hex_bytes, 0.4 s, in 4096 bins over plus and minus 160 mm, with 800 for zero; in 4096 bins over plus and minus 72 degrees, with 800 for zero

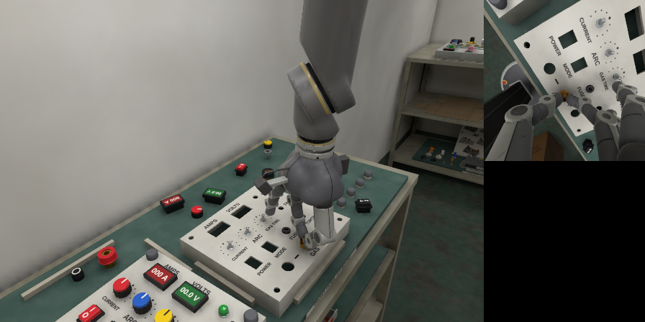R 99 413 471, -2 100 5, -34 -5 94, 5, tips 0 -15 175, 30 95 176, 0 13 177, -30 95 176. Base. Camera 501, -2 48 88, 100 5 0

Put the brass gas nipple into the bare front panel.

8078058037FF7BCD07FFF800800800800800800800800800800800800800800800
